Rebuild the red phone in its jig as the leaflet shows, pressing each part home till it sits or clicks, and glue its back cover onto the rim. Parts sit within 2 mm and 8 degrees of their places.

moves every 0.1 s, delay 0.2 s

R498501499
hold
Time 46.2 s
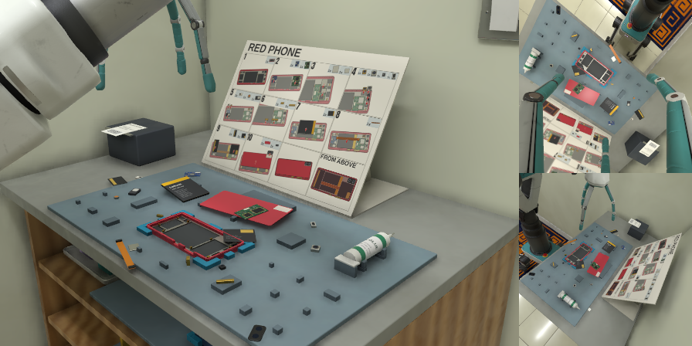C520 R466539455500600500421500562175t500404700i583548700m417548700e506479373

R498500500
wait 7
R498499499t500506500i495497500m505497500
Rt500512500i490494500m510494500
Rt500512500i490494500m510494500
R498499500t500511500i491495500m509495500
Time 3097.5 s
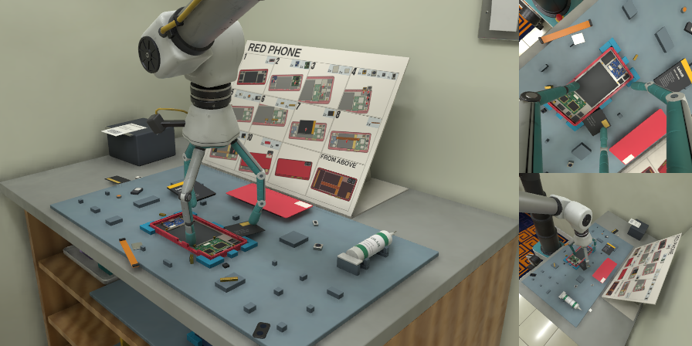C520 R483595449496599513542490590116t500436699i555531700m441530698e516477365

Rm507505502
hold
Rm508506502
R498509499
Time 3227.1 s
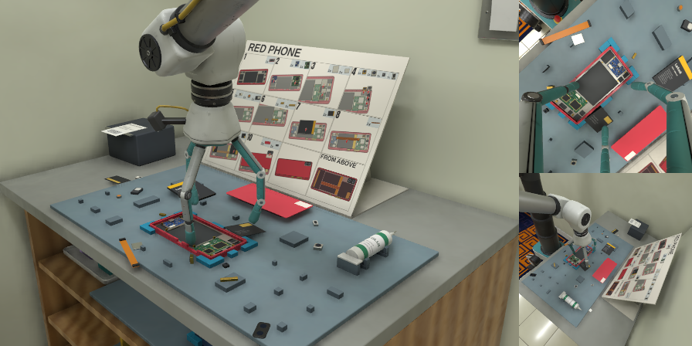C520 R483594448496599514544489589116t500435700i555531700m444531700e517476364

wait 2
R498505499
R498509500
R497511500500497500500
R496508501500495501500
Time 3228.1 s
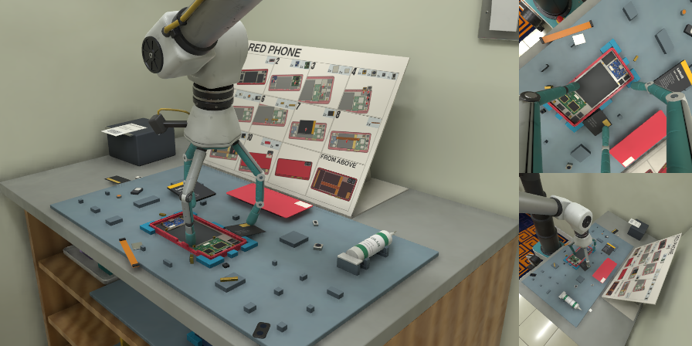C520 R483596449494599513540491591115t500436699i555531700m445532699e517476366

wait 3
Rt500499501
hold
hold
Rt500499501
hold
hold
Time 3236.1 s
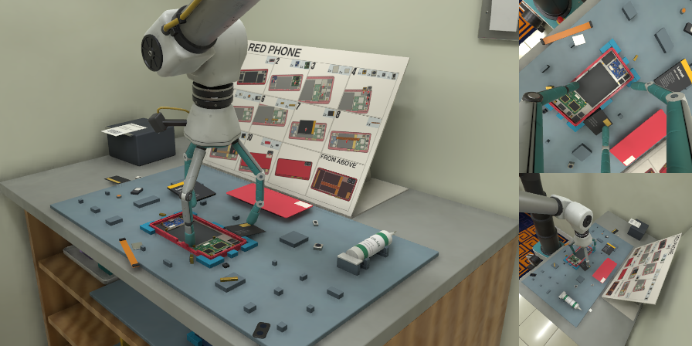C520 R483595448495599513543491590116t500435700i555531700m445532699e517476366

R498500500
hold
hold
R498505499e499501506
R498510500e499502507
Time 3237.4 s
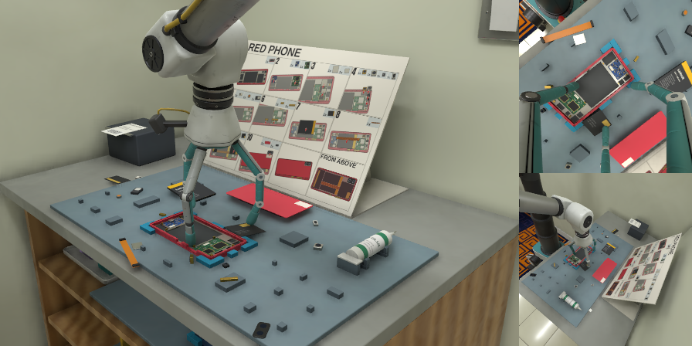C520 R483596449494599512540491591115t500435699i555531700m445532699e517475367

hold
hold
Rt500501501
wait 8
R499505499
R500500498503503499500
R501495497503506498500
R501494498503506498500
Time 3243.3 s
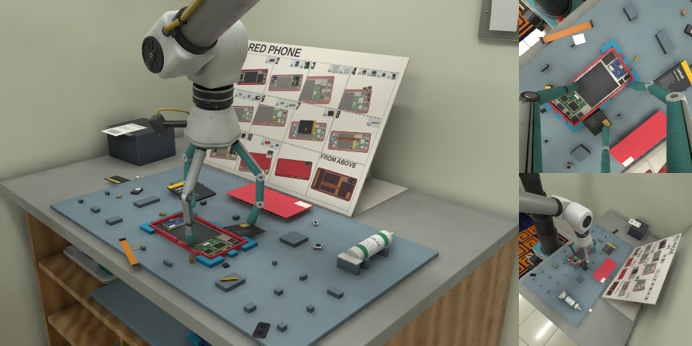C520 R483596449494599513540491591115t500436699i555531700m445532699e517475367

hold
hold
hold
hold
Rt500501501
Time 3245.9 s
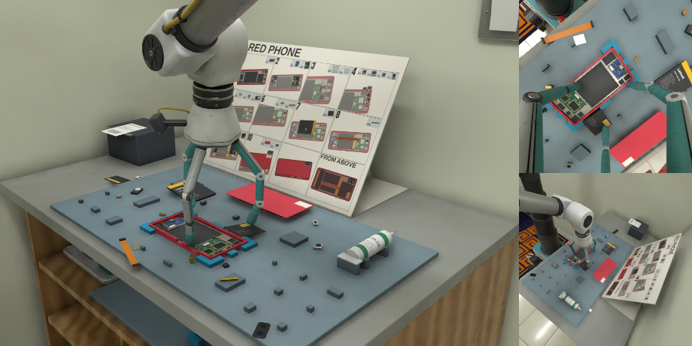C520 R483595449494599513541491591114t500436700i555531700m445532699e517475367

Rt500499499
R498501500
hold
hold
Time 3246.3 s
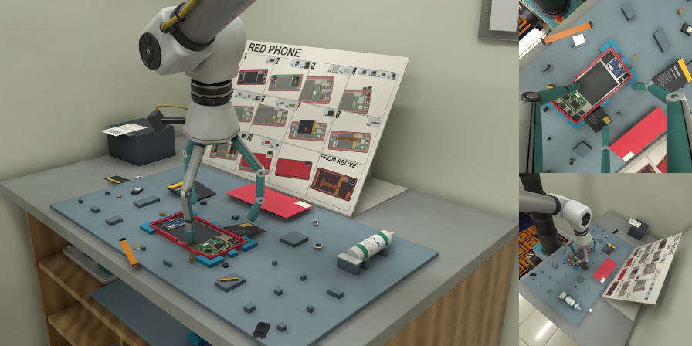C520 R483594448496599514542489590115t500436699i555531700m445532699e517475365

R499506500
R498510500
R497511500500497501500
R496508501500495501500
R496507501500495501500
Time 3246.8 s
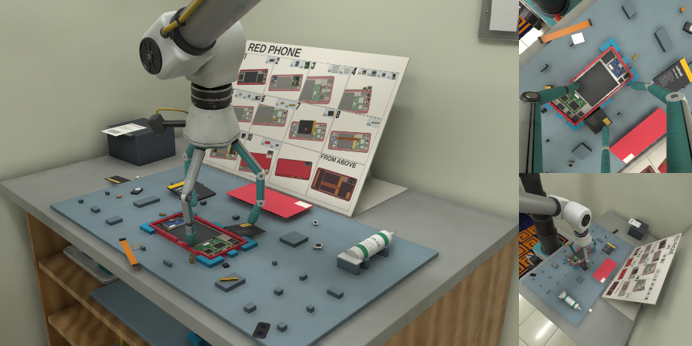C520 R483596449496599514542489590115t500435699i555531700m445532699e517476365

Rt500500501
hold
hold
hold
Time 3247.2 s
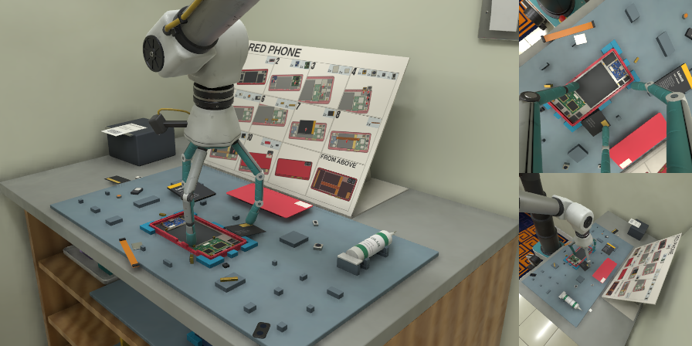C520 R482596449493599512538491592115t500436699i555531700m445532699e516475367

Rt500500501
hold
hold
Rt500500501
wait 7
Rt500501501
R498505498
R499500498503503498500
R500495497503506498500
R500494497503506498500
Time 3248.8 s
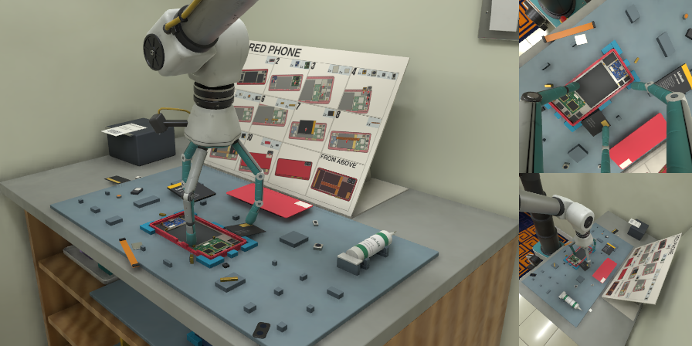C520 R482596449493599512537492592115t500436700i555531700m445532699e516475368

hold
Rt500499499
hold
hold
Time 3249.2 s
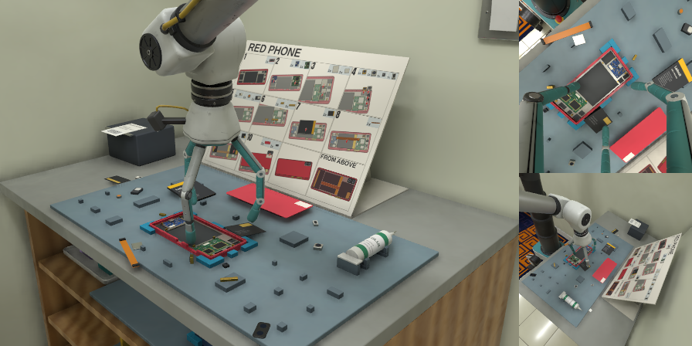C520 R483594448495599514542489590114t500437700i555531700m445532699e517475365

hold
R499505500
R498510500
R497511501499497500500
R496508501499494501500
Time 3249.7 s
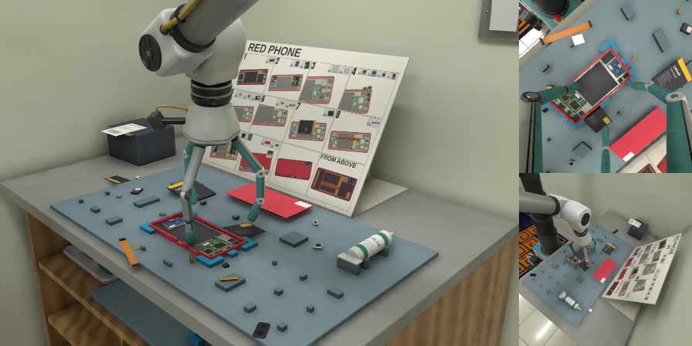C520 R483595448495599515543488590115t500436700i555531700m445532699e517476364

R496507501
hold
hold
hold
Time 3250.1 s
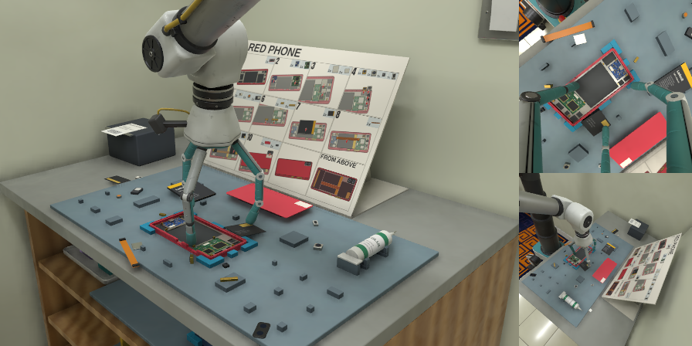C520 R482596449493599512538491592115t500436699i555531700m445532699e516476367

R498505499502500499500t500500501
hold
hold
hold
Rt500500501
hold
hold
R498506499
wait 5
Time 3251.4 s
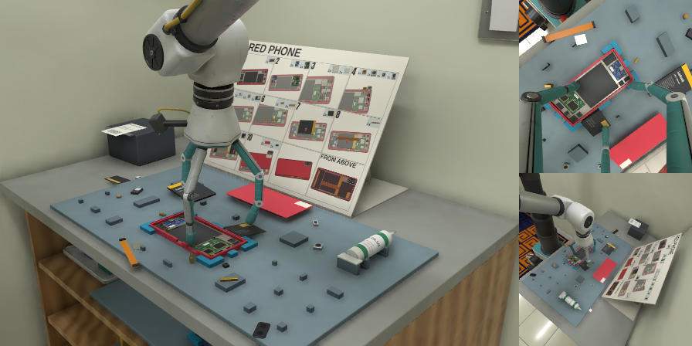C520 R482596449493599512537492592115t500436700i555531700m445532699e516476367

R498505499
R499500498503503499500e501499495
R500495497503506498500
R500494497
R500495498
hold
Rt500500499
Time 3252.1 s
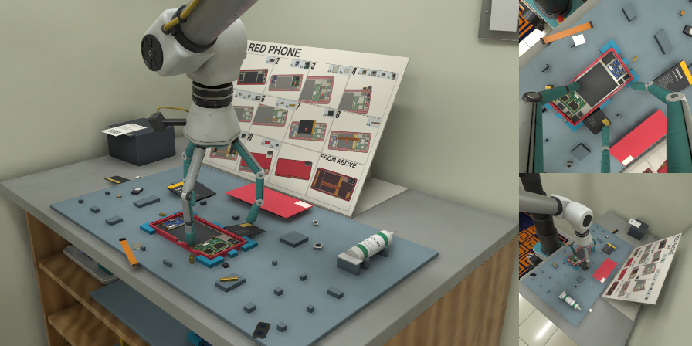C520 R483595449495599514541490590115t500436700i555531700m445532699e517475366

hold
hold
R498505499
R498510499
R497511500500497500500
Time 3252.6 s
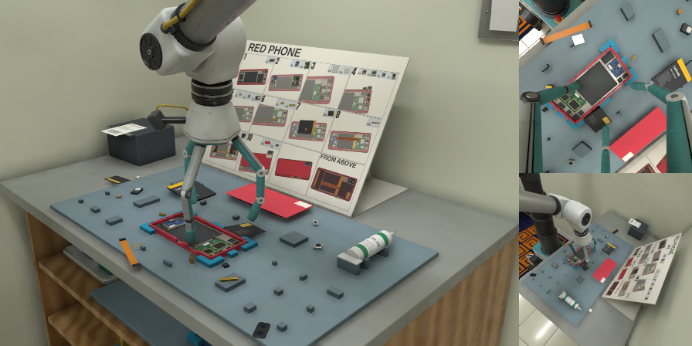C520 R483594449495599515542489590115t500436699i555531700m445532699e517475365

R496508501500495501500
R496507501500495500500t500500501
R497506500500497500500
hold
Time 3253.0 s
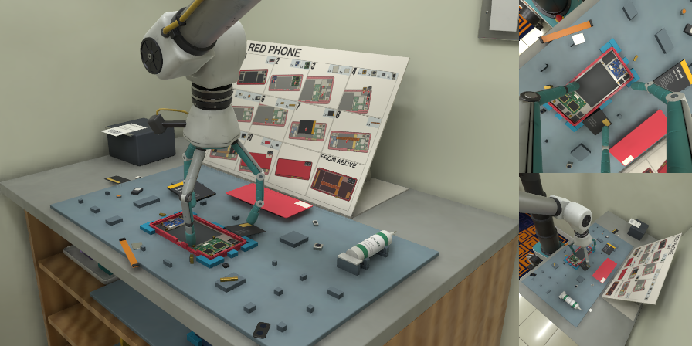C520 R483596449494599514540490591115t500436699i555531700m445532699e517476366

hold
hold
hold
hold
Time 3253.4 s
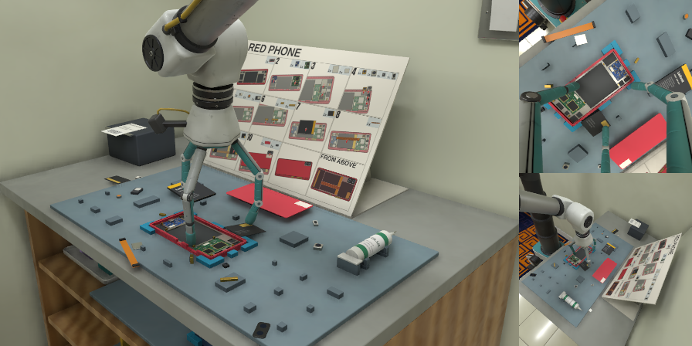C520 R482596449493599512537491592115t500436699i555531700m445532699e517475368

hold
hold
Rt500499501
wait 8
R500500498503503499500
R501495497503506498500
R501494497
R500495498502504499500
hold
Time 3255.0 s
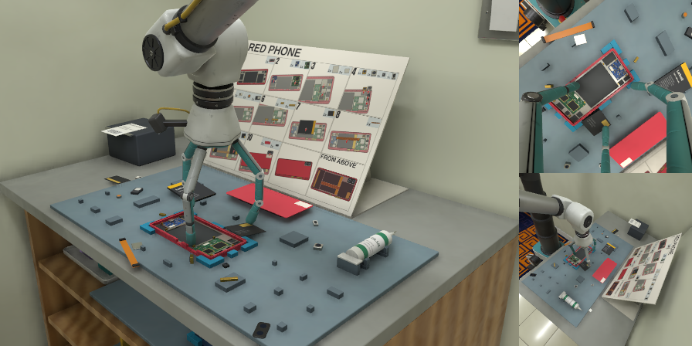C520 R483595449494599513540491591115t500436700i555531700m445532699e517475366

Rt500501499
R498500500
hold
hold
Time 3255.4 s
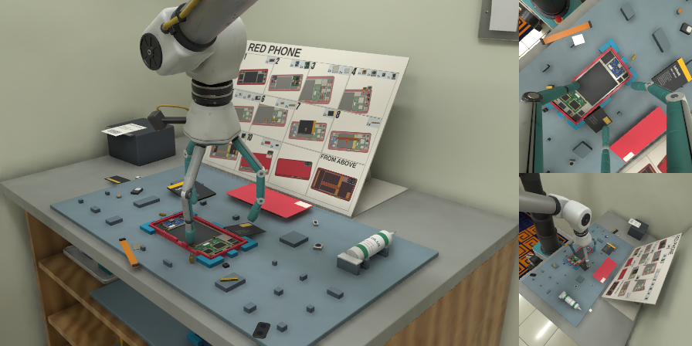C520 R483594448495599515543489590115t500436700i555531700m445532699e517475365

R498505500
R498510500500499499500
R497511500500497500500
R496508501499494500500
R496507500
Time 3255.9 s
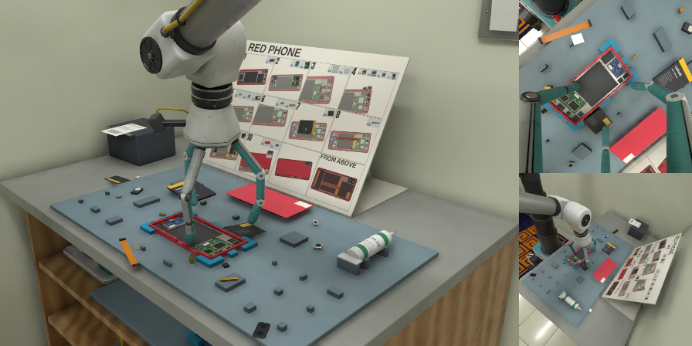C520 R483595449495599515542489590115t500436699i555531700m445532699e517476365

R497506500500497500500t500499501
R498506499
hold
Rt500499501
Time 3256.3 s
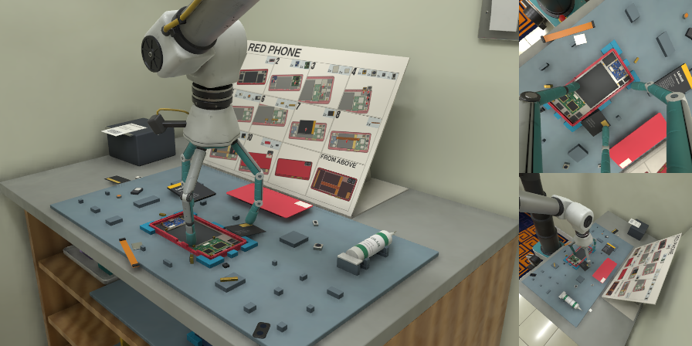C520 R482596449494599512538491592114t500436699i555531700m445532699e516476367

hold
hold
hold
Rt500498501
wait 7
Rt500498500
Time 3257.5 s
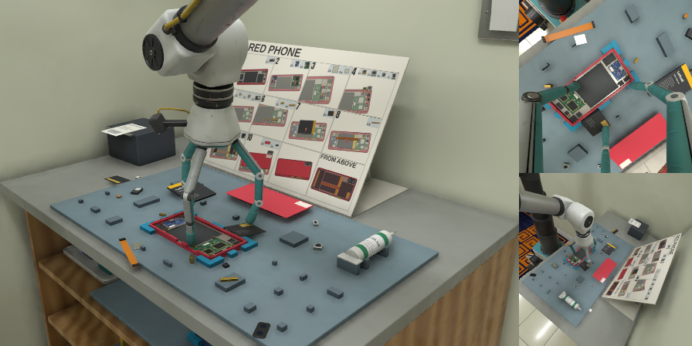C520 R482596449493599512538492592115t500436700i555531700m445532699e516475368

R498505498
R499500497503503499500
R500495496503506498500
R500494497
R500495498
Rt500501500
hold
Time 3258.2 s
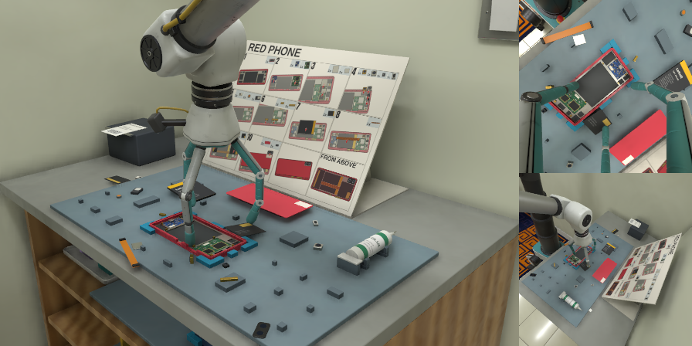C520 R483595448495599514542490590116t500435700i555531700m445532699e517476365

hold
hold
R498505500e499500507
R498509500
R497511500499497500500
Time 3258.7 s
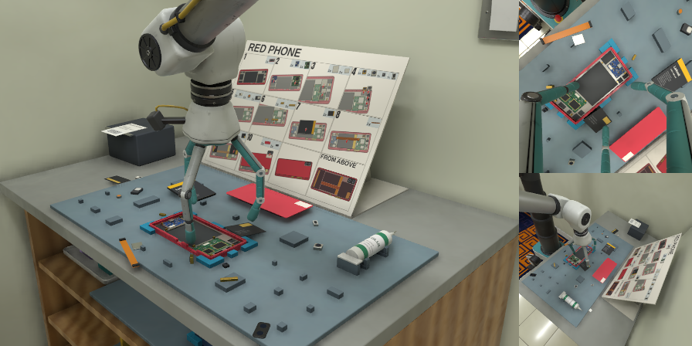C520 R483594448495599515542488590115t500435700i555531700m445532699e517476364

R496508501499495501500
R496508500500495501500
hold
R498506499
